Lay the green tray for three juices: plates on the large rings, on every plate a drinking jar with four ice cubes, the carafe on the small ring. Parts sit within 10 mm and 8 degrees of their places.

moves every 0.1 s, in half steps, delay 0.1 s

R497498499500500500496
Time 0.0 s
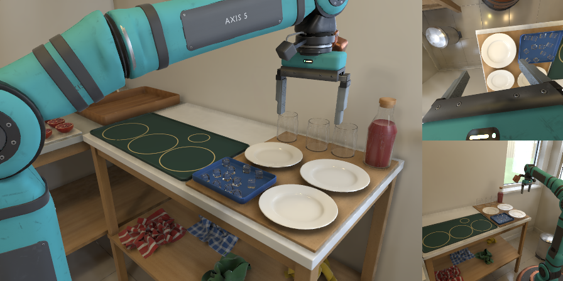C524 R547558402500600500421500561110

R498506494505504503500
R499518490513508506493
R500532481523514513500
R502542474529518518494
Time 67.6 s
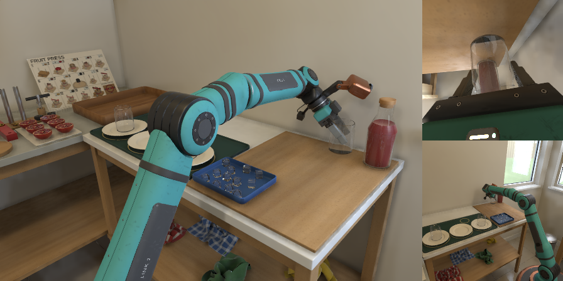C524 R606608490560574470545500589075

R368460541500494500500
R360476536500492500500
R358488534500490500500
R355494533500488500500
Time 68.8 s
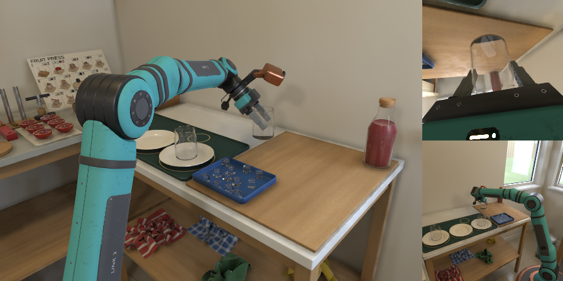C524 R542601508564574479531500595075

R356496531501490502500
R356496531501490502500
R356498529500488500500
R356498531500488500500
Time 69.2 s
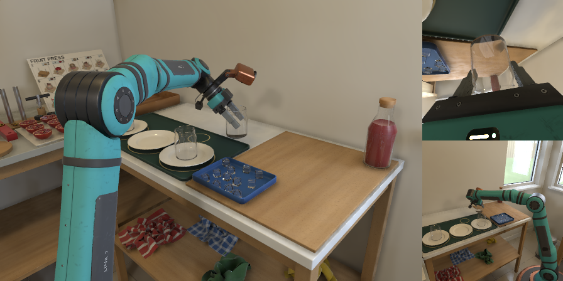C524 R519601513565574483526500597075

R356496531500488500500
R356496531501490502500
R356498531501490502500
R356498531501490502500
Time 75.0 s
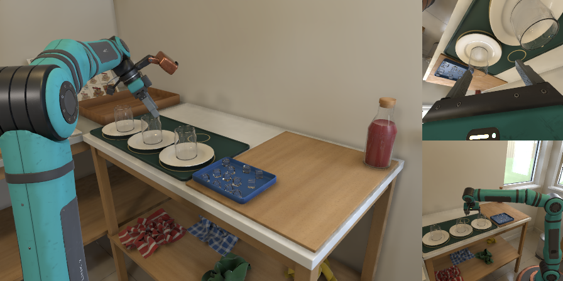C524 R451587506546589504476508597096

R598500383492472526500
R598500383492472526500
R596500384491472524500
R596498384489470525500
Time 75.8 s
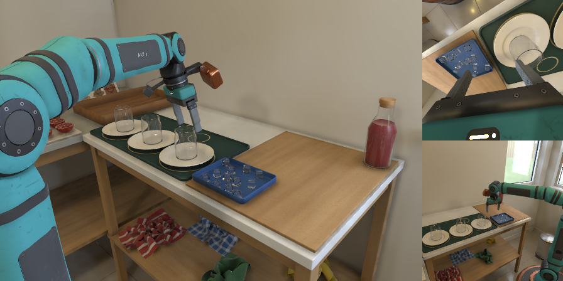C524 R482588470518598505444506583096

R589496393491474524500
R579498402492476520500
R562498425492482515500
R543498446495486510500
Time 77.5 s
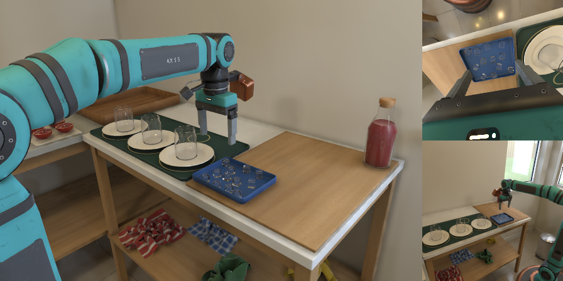C524 R501588448500600500429500571096

hold
R514516491495492504478
R529538484492484507460
R544568475489474510460
R552586472487470511460
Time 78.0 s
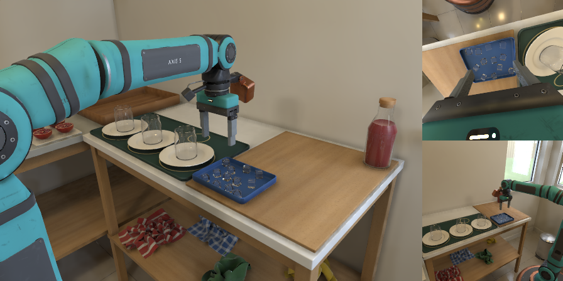C524 R502590448499600499427500569076

R546590472487474511475
R537582477490478508500
R522562484493486504500
R511544490
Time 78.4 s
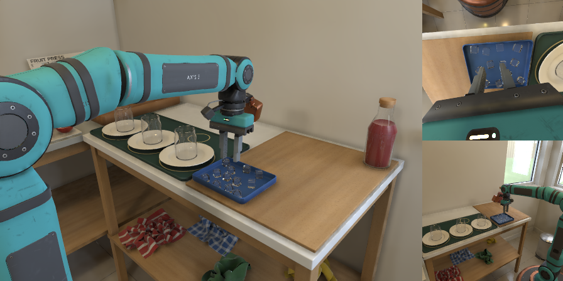C524 R510603444494599491418500557031

R504524494
R501514497
R500506500500500500500
hold
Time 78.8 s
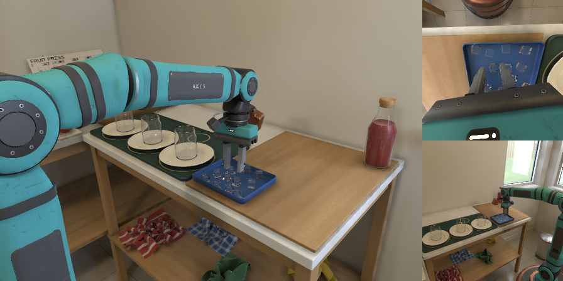C524 R511609443493599489416500554031

hold
hold
R501518497
R503538497
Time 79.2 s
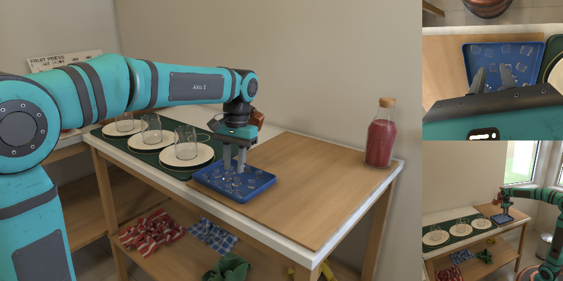C524 R511610443493599489416500554031

R503548497
R501544497500498500500
R499530498
R499516498
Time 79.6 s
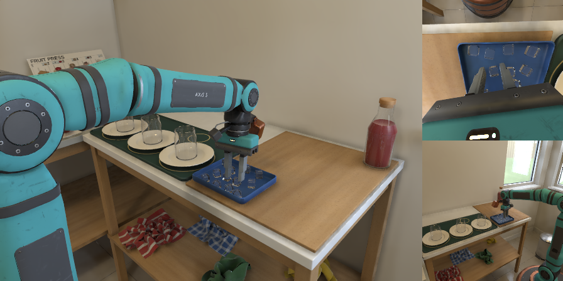C524 R512617443493599489416500554031

R500508500
hold
hold
R499498498500500500487
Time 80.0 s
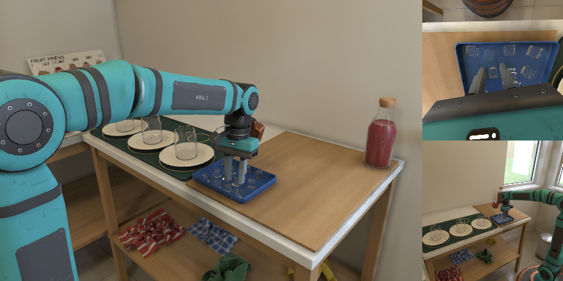C524 R512619443493599489416500554031

hold
hold
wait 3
R492468503
R484440508500502500500
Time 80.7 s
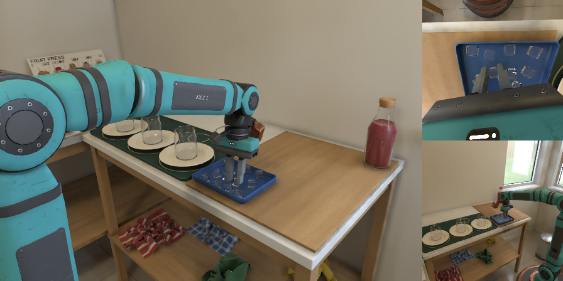C524 R512619443493599489416500554021

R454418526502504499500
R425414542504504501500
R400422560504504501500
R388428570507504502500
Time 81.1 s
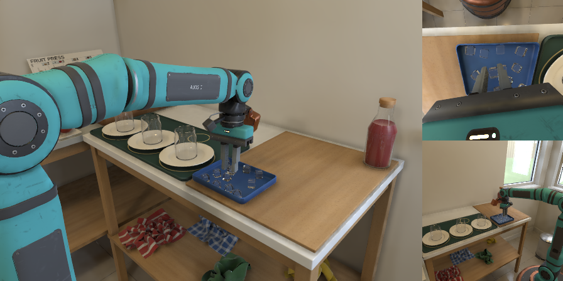C524 R507609446493599490416500555021

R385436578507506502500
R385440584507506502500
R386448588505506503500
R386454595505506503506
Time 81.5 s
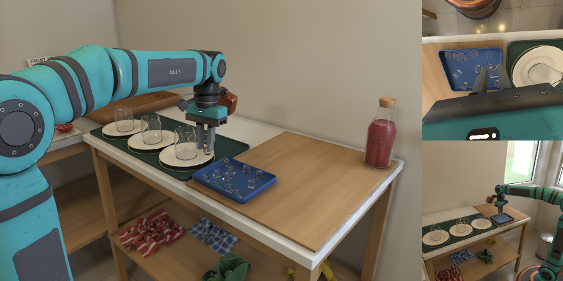C524 R490598458493600493418498557022

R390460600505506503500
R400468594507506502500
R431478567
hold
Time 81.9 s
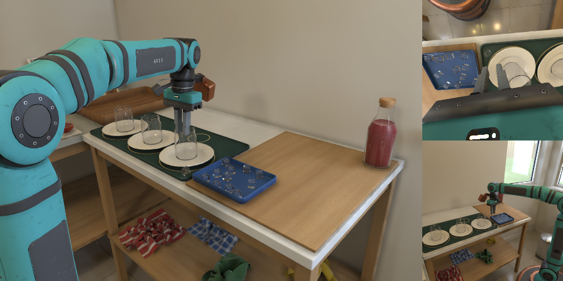C524 R473592473493600496420497560018

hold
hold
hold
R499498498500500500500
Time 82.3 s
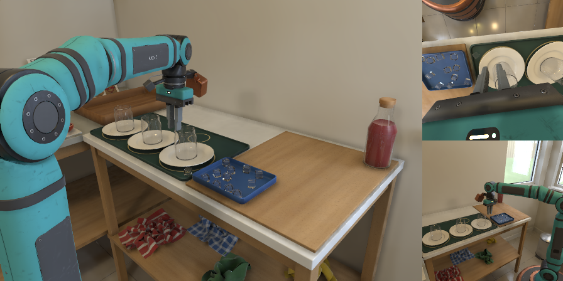C524 R468591478492600497420495560018

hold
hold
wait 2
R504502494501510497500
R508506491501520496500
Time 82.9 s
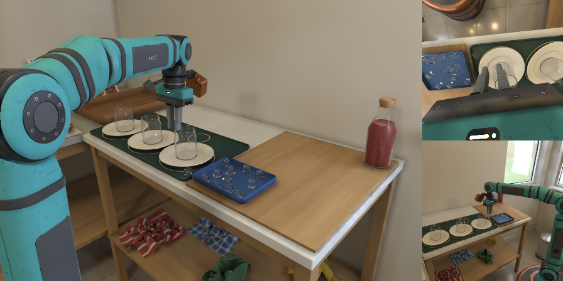C524 R468591478492600497420495560018

R510510486500532494500
R513514483500540494500
R515516482502546493500
R515516482501548491505
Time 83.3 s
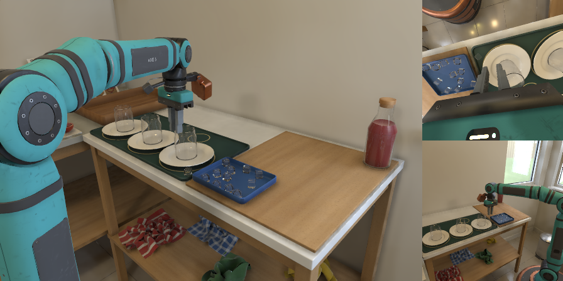C524 R469593476495600498432498573018

R515516480501550491500
R515518480501550491500
R515518482501550491500
R517518482499548492500
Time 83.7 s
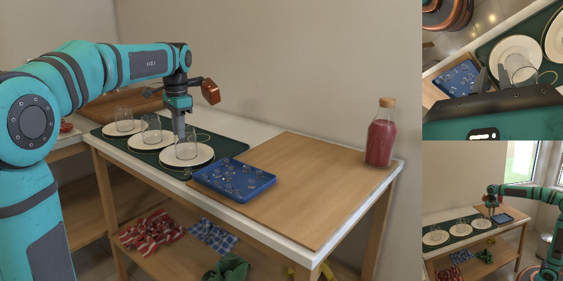C524 R472596473499600500454500589023

R515518482499548492500
R515516482501548491503
R515516480501548491500
R517516480501548491504
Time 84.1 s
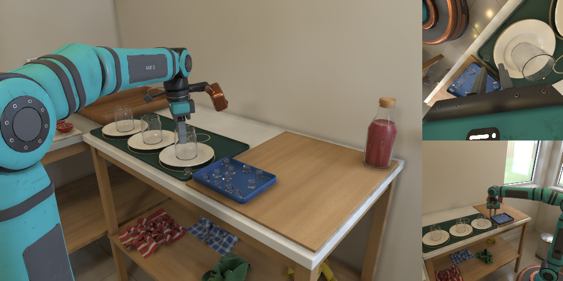C524 R474599471504600500479501598026

R517516480501548491500
R517518480499550492500
R515520480499550492500
R515524480499548492500
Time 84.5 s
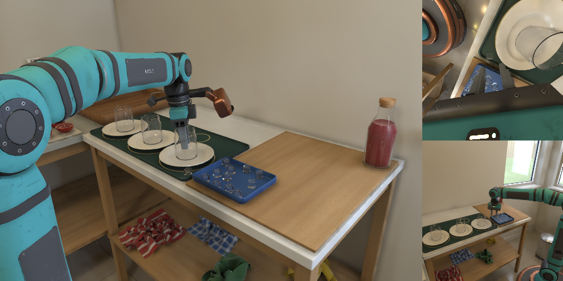C524 R477602468508600499506501600030

R513534483499544492500
R511542484500536494500
R509546489501526496500
R506540492501516497500
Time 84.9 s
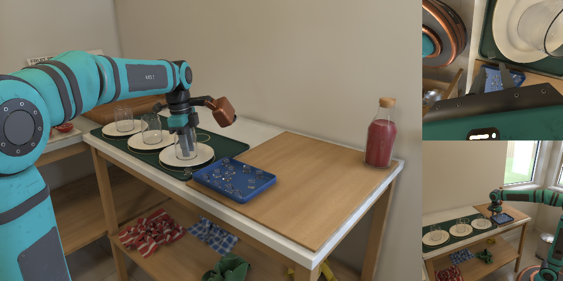C524 R479608466511599496529500596030

R503528495
R499516498
R499506498
hold
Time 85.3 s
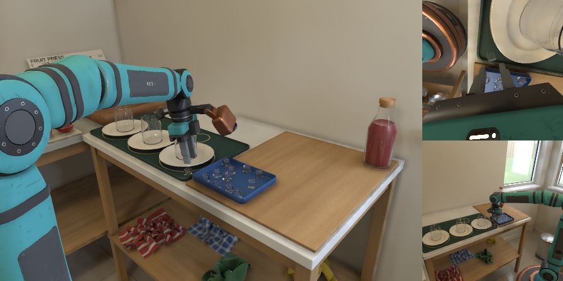C524 R480612465512599496534500594030

hold
hold
R501518497500494500500
R501538497500490500500
R501548497
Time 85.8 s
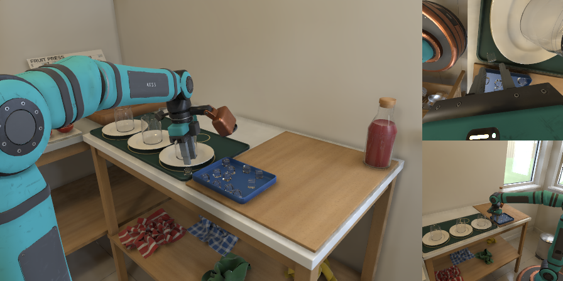C524 R480614465512599496532500595030

R499542498
R499528498
R499516498
R499508498
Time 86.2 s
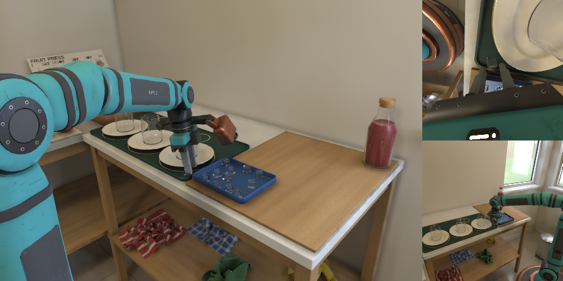C524 R480621465512599496530500596030

hold
hold
R499498498500500500488
hold
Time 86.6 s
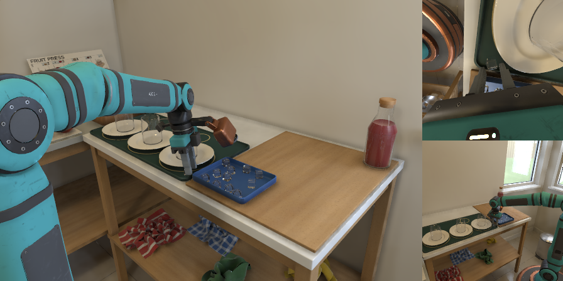C524 R480621465512599496530500596029

hold
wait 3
R496468501
R487442511
R460424532502504499500
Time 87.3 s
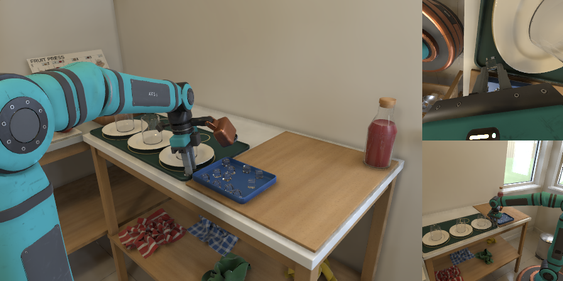C524 R480621465512599496530500596021

R432424556504510501500
R407432577506514500500
R398438586507516502500
R392440588507514502500
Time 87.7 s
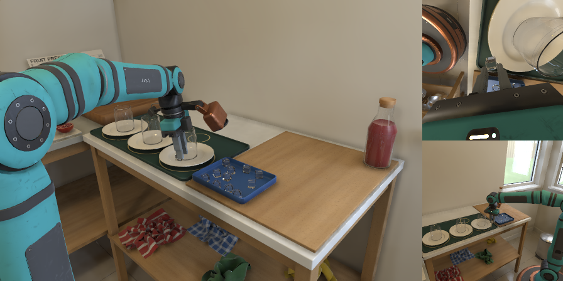C524 R472609473512599497533498594021

R393442590508514504500
R391444591508514504500
R394448594508516504500
R395452598508516504500
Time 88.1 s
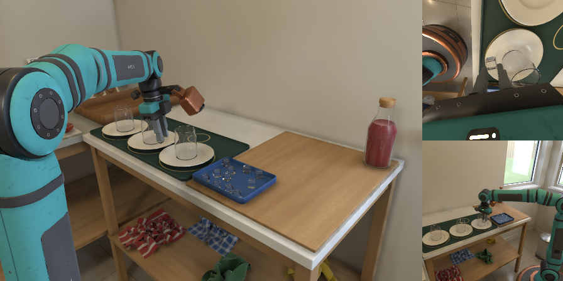C524 R455600487511599500541495591021

R399456603508516504500
R403460608508516504500
R407464613507516502500
R410470618507516502500
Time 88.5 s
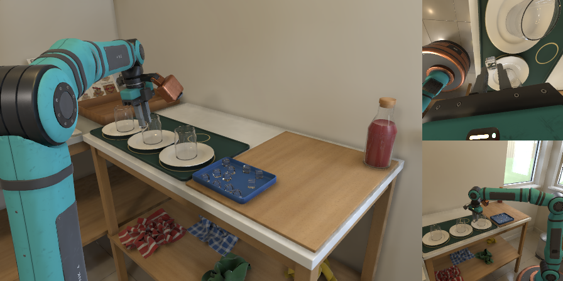C524 R439594503510599503549493587021

R416476621507516502500
R419482624508516504500
R424488626508516504500
R426492628508516504500
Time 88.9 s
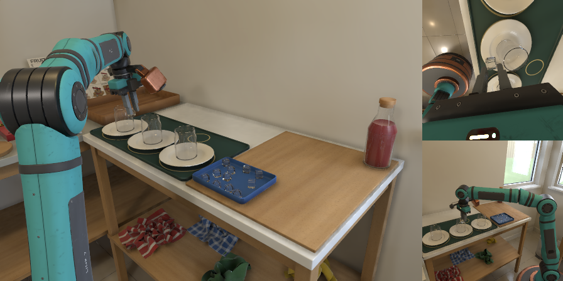C524 R425590523510599505556490582021

R429496631508514504500
R430498633507514502500
R433498629507514502500
R436502620507514502500
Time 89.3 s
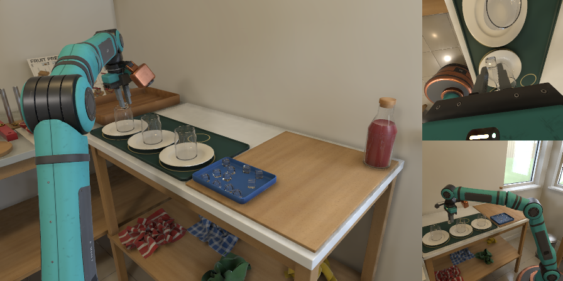C524 R414589543509599508563488577021

R446506604507512502500
R460510576505510503500
R473512551
R485512526503504501500
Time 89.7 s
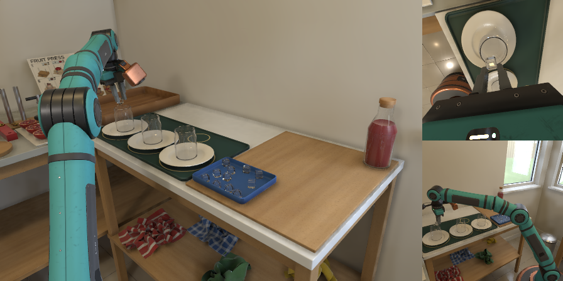C524 R405590561509599510569487572021

R493508511
R499504503
hold
hold
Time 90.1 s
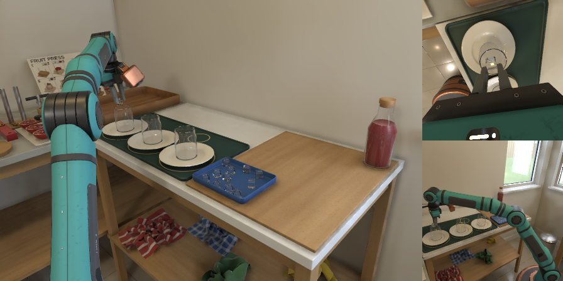C524 R403592565509599511570486570021

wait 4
R501496496
R503496495
hold
hold
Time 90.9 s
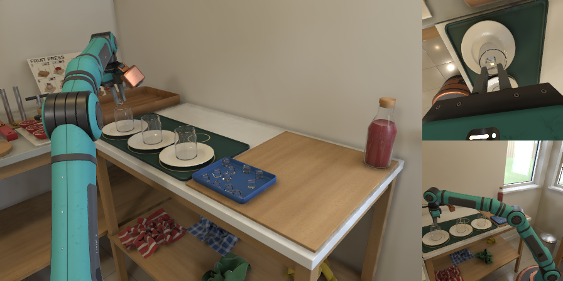C524 R403592565509599511570486570021

hold
hold
R504514499
R505536503
R506556506
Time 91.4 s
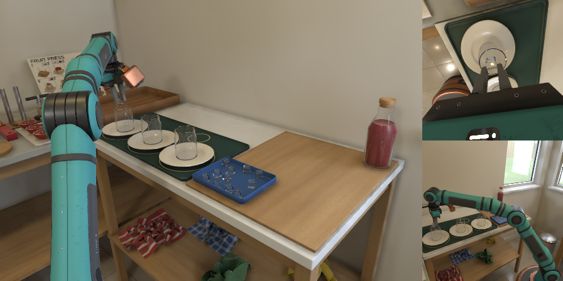C524 R403593565509599511570486570021

R505564509
R503566508
R502566506
R504566505
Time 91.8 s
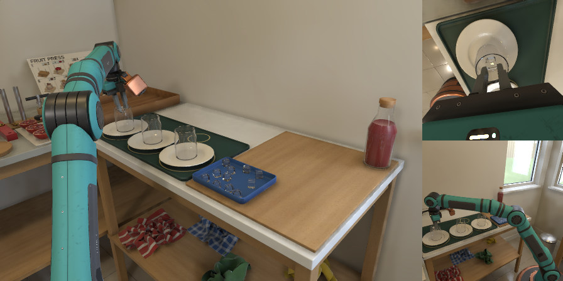C524 R404602566509599511570486570021

R505562503
R505552503
R503540501
R502524499
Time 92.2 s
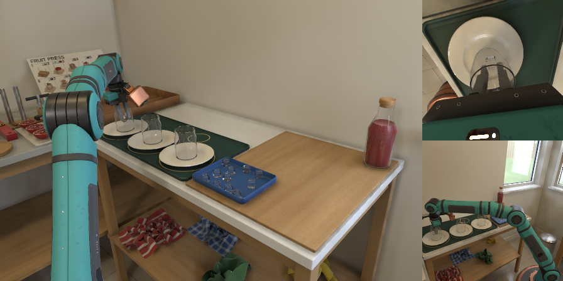C524 R405613568509599511570486570021

hold
hold
hold
hold
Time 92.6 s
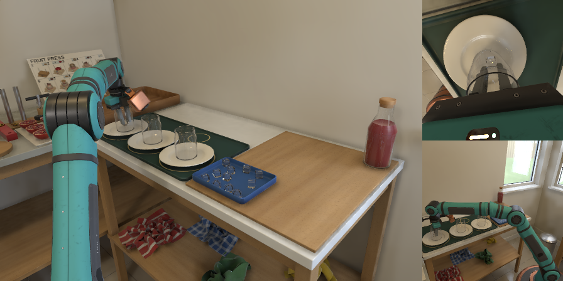C524 R405616568509599511570486570021

R499496498502500499510
hold
hold
R501496497500500500496
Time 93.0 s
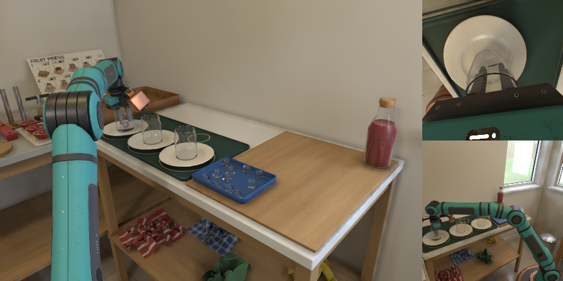C524 R405616568509599511570486570027

hold
hold
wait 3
R498472494
R495446491500500500494
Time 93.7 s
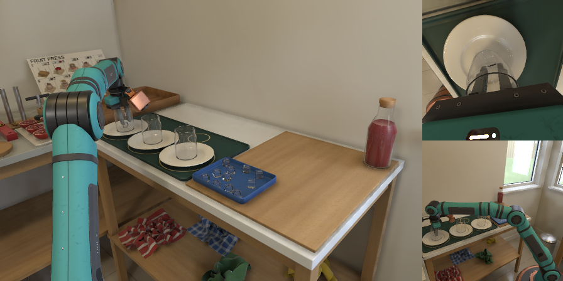C524 R405616568509599511570486570022

R492414490
R495398485
R510394473
R532400456
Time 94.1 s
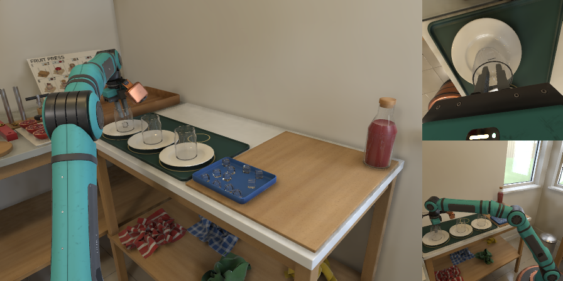C524 R404606567509599511570486570016

R561426429498498501500
R581456408496498499500
R596482395494498500500
R602492388494500500504
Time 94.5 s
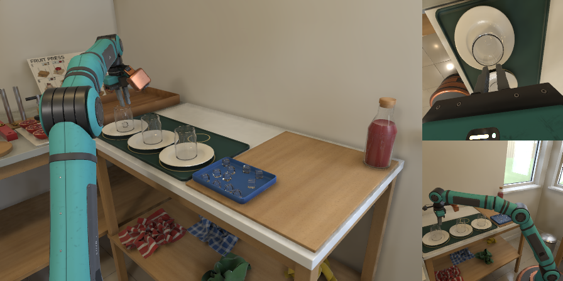C524 R411594558509599510569487571016

R603496386494500500500
R603496386
R603498384494498500500
R603498384493498498500
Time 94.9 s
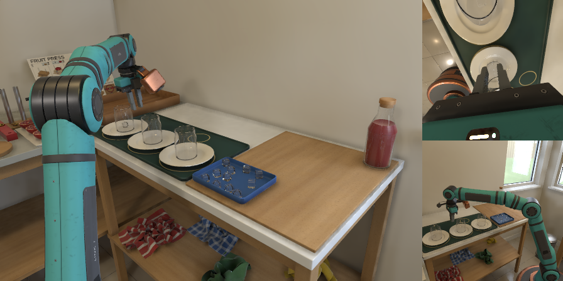C524 R427593541508599507569489571020

R603498386
R602496386495500497500
R602496386496500499500
R603496384494500500504
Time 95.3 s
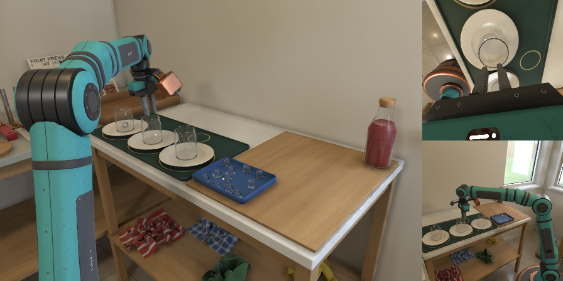C524 R443593523509600504568491572020

R603498386493498498500
R603498386493498498500
R602500386493498498500
R603502384
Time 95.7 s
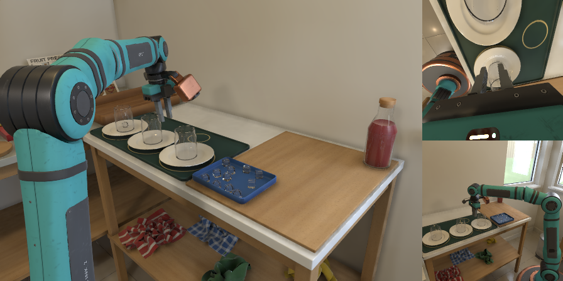C524 R459593506509600501568493573024

R603504384494500500500
R603506386493500498507
R602510386493500498500
R602514388493498498500
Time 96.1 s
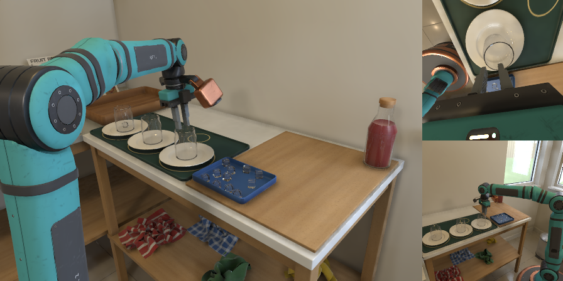C524 R475594488509600498568495574030

R602516386
R602520388493498498500
R600524389
R597532392493500498500
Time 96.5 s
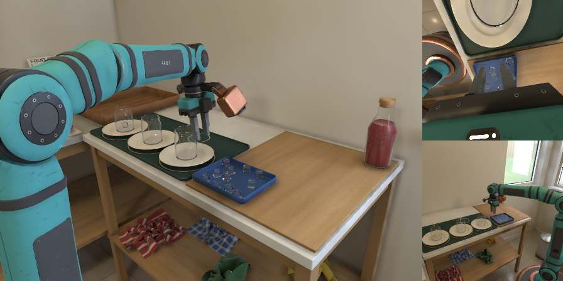C524 R491597470509600496567497574031

R588542402
R574552419496500499500
R551552445
R529546467
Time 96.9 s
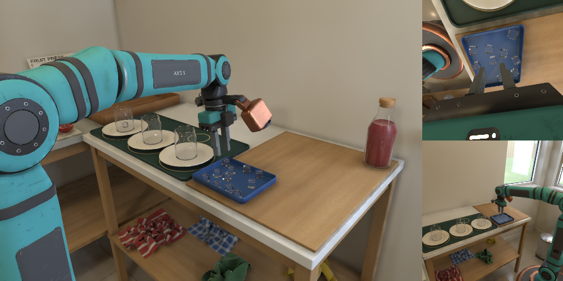C524 R505603455509599493567499574031

R513530483
R504520492
R501508497499500498500
hold
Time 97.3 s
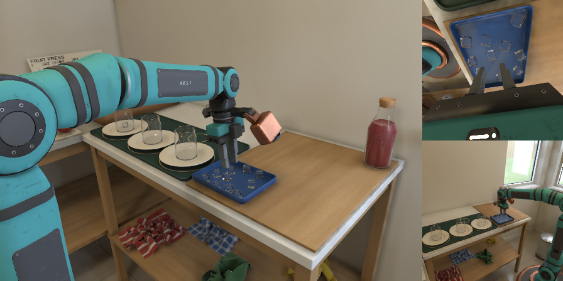C524 R509610451509599492567500575031

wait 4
R497498499
hold
hold
R498520501
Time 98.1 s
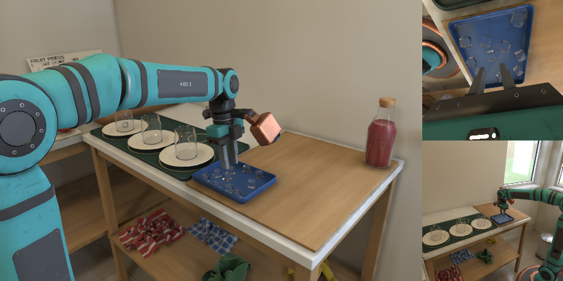C524 R509610451510599492567500575031

R498538501500502500500
R498548501
R500542500
R499528498
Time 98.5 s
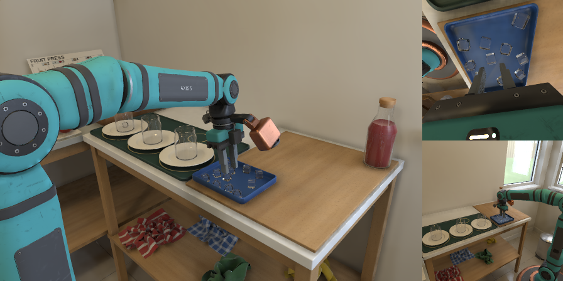C524 R509615451509599492567500574031

R499518498
hold
hold
hold
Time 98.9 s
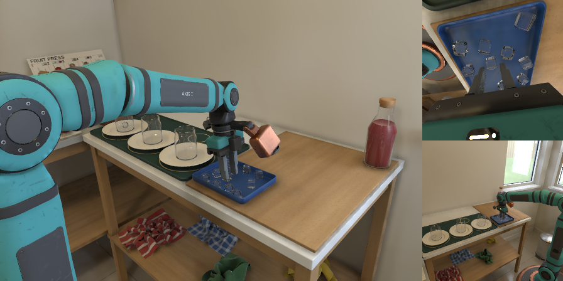C524 R509619451509599492567500574031

R499498498500500500487
hold
hold
hold
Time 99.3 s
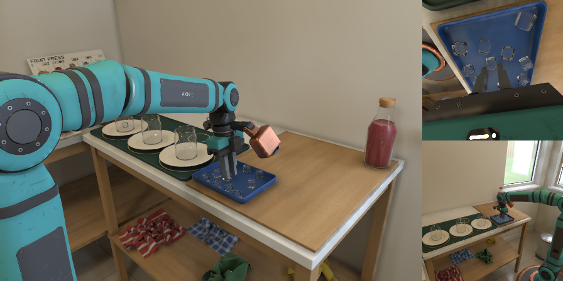C524 R509619451509599492567500574021

R500498500500500500496
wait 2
R492468503500498500500
R481438506500494500500
R453416524503484501500
